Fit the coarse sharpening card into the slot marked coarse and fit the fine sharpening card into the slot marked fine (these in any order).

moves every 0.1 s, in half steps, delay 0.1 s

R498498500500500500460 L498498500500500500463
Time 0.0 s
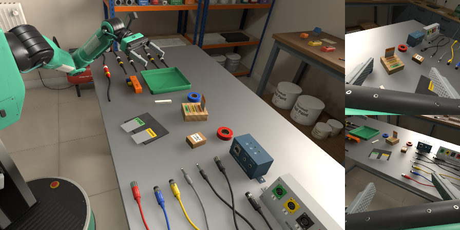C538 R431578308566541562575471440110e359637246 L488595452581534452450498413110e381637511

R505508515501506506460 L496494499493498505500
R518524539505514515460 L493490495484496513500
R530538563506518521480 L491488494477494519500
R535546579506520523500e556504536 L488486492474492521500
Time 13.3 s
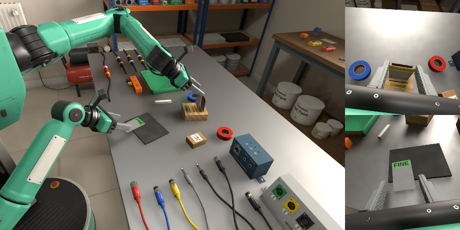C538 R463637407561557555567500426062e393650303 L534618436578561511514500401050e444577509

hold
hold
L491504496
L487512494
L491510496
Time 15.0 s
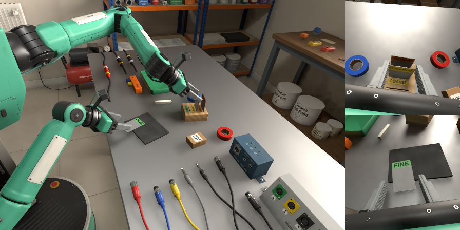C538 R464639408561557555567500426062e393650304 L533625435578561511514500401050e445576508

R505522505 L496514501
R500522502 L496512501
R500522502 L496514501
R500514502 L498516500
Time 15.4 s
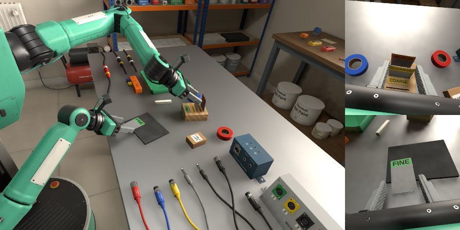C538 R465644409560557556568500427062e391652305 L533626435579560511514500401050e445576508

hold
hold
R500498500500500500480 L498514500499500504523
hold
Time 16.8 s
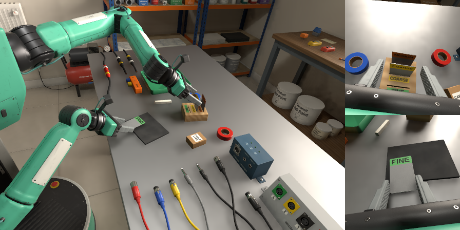C538 R465639410560557556569499428050e393650305 L530621435578561510514498401073e444577510

R507446495491476483500 L480452502473494497500
R515448495490472480500 L484460503467492496500
R520450496490470478500 L482462501465492497500
R524450497492470477500 L478462500465492499500
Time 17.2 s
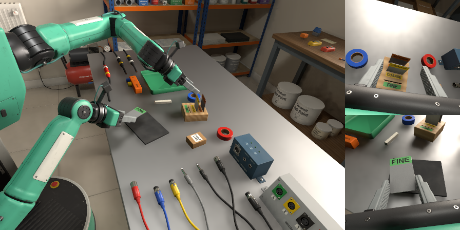C538 R469629409556554563580484442050e400640299 L527613435579561501519476405073e436586514

R528452497492470477500 L471464499465492500500
R532454498492470477500 L469464500464492503500
R534454498491470475500 L469466498464492503500
R536458497491472475500 L467470496466492504500
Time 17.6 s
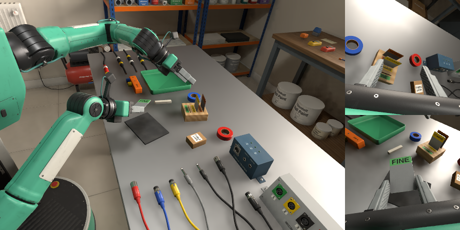C538 R476620409550549571586466463050e407628294 L521606435578561489525452416073e430596517

R538460499494472477500e522456496 L464472495464492505500
R539460501495472476500e521462504 L462474495465494507500
R539460501495472474500e520462506 L462474495467494508500
R538458499493472473500e518464511 L460476493467492510500
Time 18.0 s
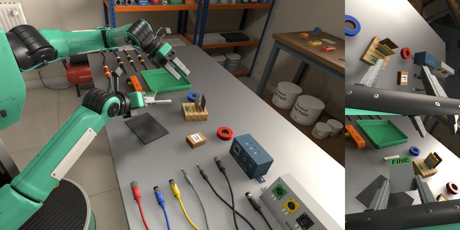C538 R485612409543545579584449484050e411619293 L513601434576561477532434432073e425605517

R536458499495474474500 L460478491465492511500
R528464499495476476500 L458480492466492513500
R518472501498480480500 L458482492468492514500
R508484500500488488500 L457484490468494514500
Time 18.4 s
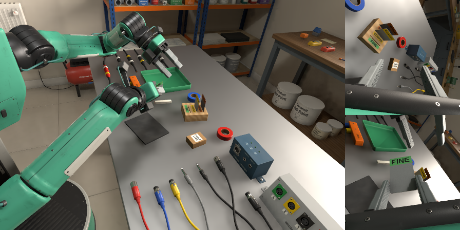C538 R492604409535541584576435500050e414614296 L505597433572561466543423453073e421613516

L455486488468494516500
R496496499 L455488490469492518500
L455490488471492518500
L455492486471494520500
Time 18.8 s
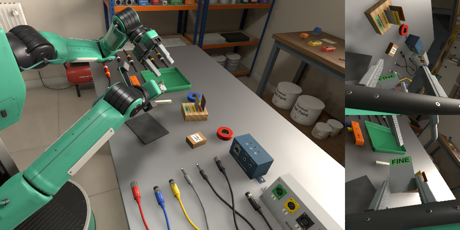C538 R492604409535540585574433501050e414614297 L494595430565561455557421476073e419620514

L456494484471494520500e487520494
L457502480472494522500
L463508479474492523500
L478512480476494521500
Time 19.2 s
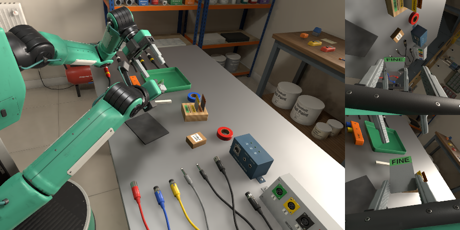C538 R492604409535540585574433501050e414614297 L487596427559560447568427493073e416624513

L490512481481496518500
L496508491490498510500
L500504498495498505500
R500500502
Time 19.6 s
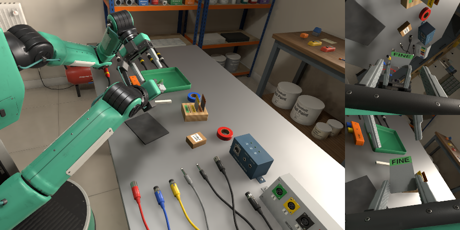C538 R492603409535540585574433501050e414614297 L486597424555560442574433501073e416626512

hold
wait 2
R500498502
hold
hold
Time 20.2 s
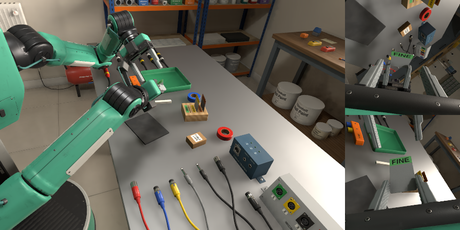C538 R492604409535540585574433501050e414614297 L486598424555560442575433501073e416626512

hold
L517520493500500500500
L532540484502500500500
L532542486504500499500
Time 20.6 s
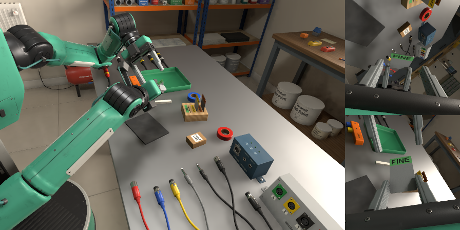C538 R492604408535540585575433501050e414614297 L490602422555561443575433501073e416626512

R498496502 L521528492
R494494503 L506512499
R494496499
R495498497 L498500498
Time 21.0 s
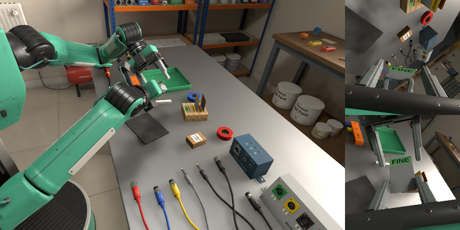C538 R492604409535540585574433501050e414613297 L493606421555561443574433500073e416626512

L500500498500500500469
hold
hold
R498498498 L496498499
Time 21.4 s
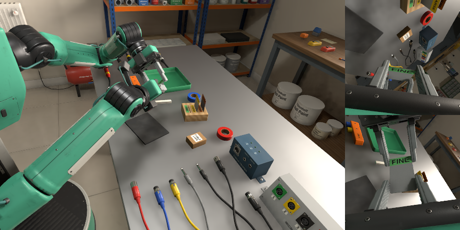C538 R492604409534540585575433501050e414614297 L493606421555561443574433500050e417625513

hold
hold
R498498498500502500512
hold
hold
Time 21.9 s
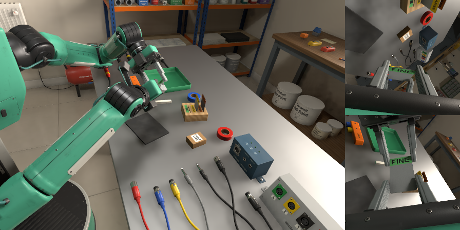C538 R492604409535540584575433501062e414613297 L493606421555561443574433500050e417625512

hold
R491492485
R480478457
R473472434500506502500 L498496498505502495500e501488506
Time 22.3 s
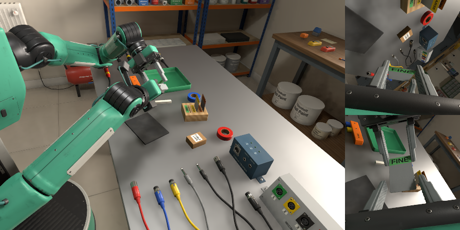C538 R491602405535541584575433501062e413613293 L493606421555561443574433500050e417625512

R472478426502516510500 L502494500515506485500
R472486426503522514500 L505494505523508479500
R472490428503524516500 L507494507526508477500
R472490428503526516500 L507494507530508476500
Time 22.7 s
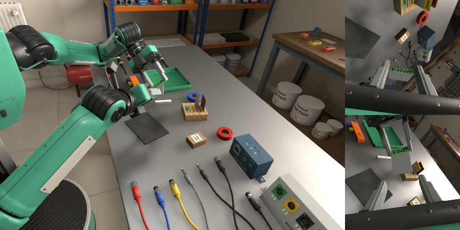C538 R486599391542542580579439490062e408613278 L494606422559562448566426488050e417622514

R472488426505526515500 L507494507532508476500
R475490432505524515500 L507492507532508478500
R480492447505522513500 L507492507533508479500
R486494468504516509500 L509494506533508481500e514462510
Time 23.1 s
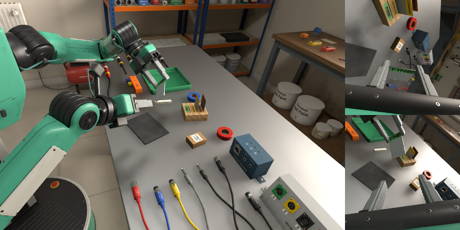C538 R480597375553545572582450471062e401612267 L497604424568561461550421463050e420616515

R491498487 L507494507533508483500e516460509
R497498496 L508494509535508483500e518462507
L508494509536508485500e519462504
L507492507536508487500e521460504
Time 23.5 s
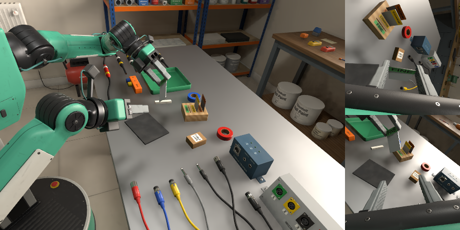C538 R480597373554546571582452468062e401613266 L499604426574562472537429441050e423609517

L505492507536508487500e519458503
L505494505537508489500e521460502
L505492507537508491500
L507492507537508493500
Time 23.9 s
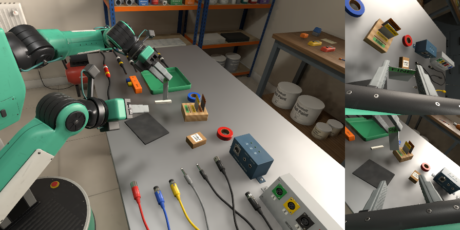C538 R479597373554546571582452469062e401612266 L501603427577561483529443423050e428600517

L507494507538508495500
L505494507538508497500
L505492507538508497500
L505492507538510499500
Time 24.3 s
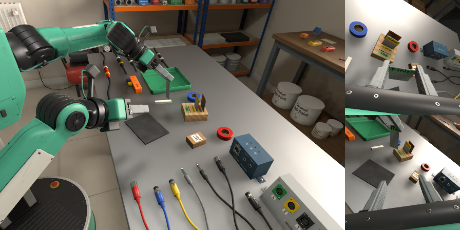C538 R480597373554546571582452469062e401612266 L503602429579561498521469407050e433591516

L505492507539510501500
L503494507535508501500
L501494506533506502500
L501494504523504502500
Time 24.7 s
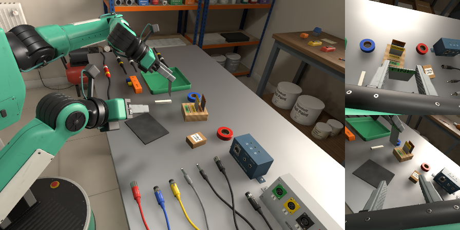C538 R480597373554546571582452469062e401612266 L505601431579561509515495401050e438583513

L498496500511502502500
hold
hold
hold
hold
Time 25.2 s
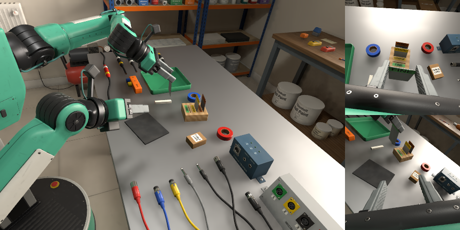C538 R479597373554546571582452469062e401612266 L505601431578561511514500401050e439582513

R496498499
R493498497
hold
hold
hold
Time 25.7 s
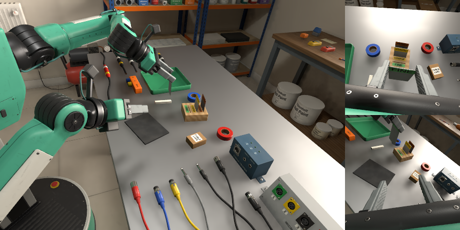C538 R479597373554546571582452469062e400612266 L505601431578561511514500401050e439582513

L544498508
L589504518
L599526520
L584548514500500498500
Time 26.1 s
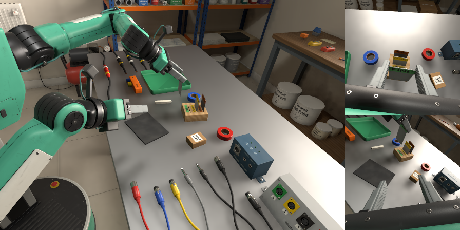C538 R479597373554546571582452469062e400612266 L520603433578562512515500401050e441579512

L551564509
L519568504
L500550502
L496526501
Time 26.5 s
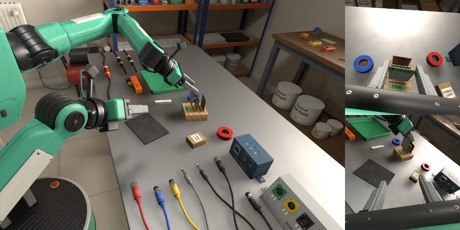C538 R479597373554546571582452469062e400612266 L528617435578561512515500401050e442578511

hold
hold
hold
L493506497
L491514496
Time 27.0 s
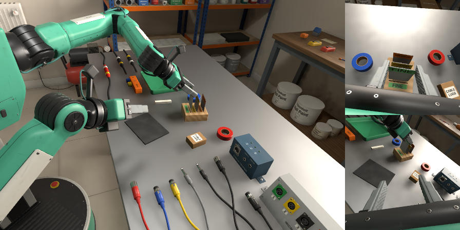C538 R479597373554546571582452469062e400612266 L527618434578561511515500401050e442578511

L493514497
L498508498
L500506498
L500508498
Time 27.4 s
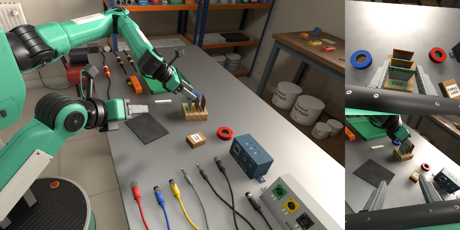C538 R479597373554546571582452469062e400612266 L527621434578561511515500401050e443578510

L498510500
L496508501
L496504501
hold
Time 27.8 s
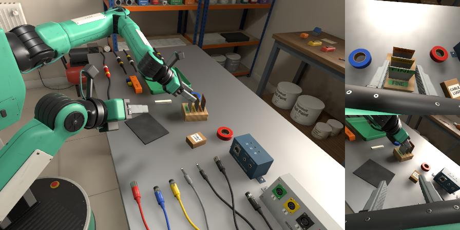C538 R479597373554546571582452469062e400612266 L527624434578561511514500401050e443578510

hold
hold
L498508498
L498520498
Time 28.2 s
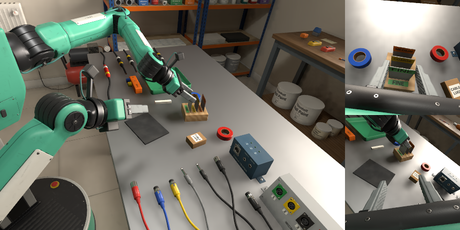C538 R479597373554546571582452469062e400612266 L527625434578561511514500401050e443578510

L498522500
L496514501500498500523
L496508501
hold
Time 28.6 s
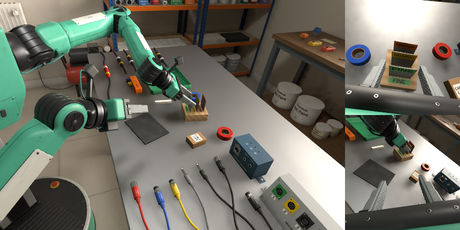C538 R479597373554546571582452469062e400612266 L527628434578561512515500401073e444577509

hold
L494492499
L483468497
L471442495
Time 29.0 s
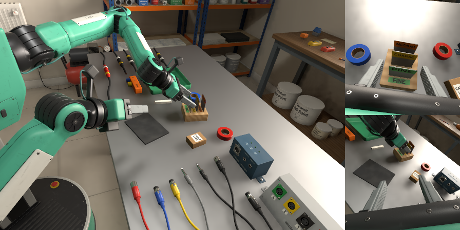C538 R479597373554546571582452469062e400612266 L525624434578561512515500401073e443578510

L462430493
L458432492
L456434492
L458434492
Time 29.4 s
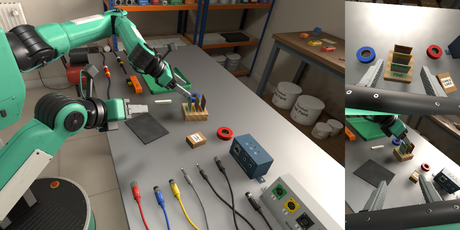C538 R479597373554546571582452469062e400612266 L517612433578561512515500401073e440581512

L464444493
L473458495
L485476497
hold
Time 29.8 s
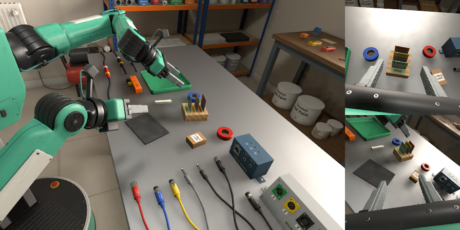C538 R479597373554546571582452469062e400612266 L512603432578561512515500401073e440581512

hold
hold
hold
L496498499
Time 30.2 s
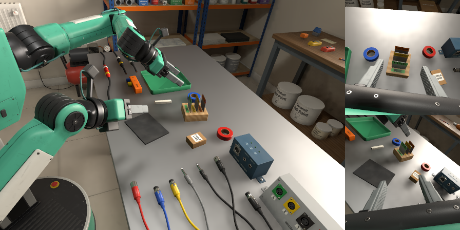C538 R479597373554546571582452469062e400612266 L512603432578561512515500401073e440580512

hold
hold
hold
hold
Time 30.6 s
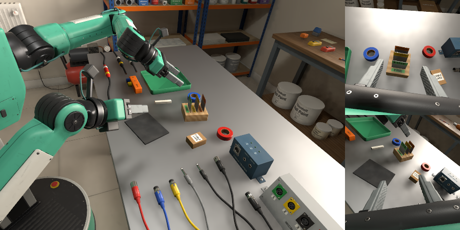C538 R479597373554546571582452469062e400612266 L512603432578561512515500401073e440580512

done
